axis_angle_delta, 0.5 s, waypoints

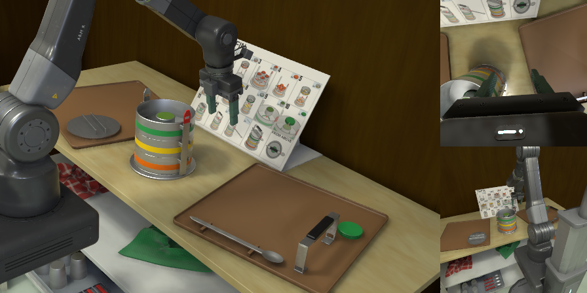R 575 -76 944, 22 0 -98, -1 -100 0, 71. Base. Camera -431 -1011 1552, 65 60 -46, 71 -69 10

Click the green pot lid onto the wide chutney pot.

position: 3.9 -18.8 -4.7; rotation: -0.04 1.00 -0.02 5.8
base: 0.0 0.0 0.0
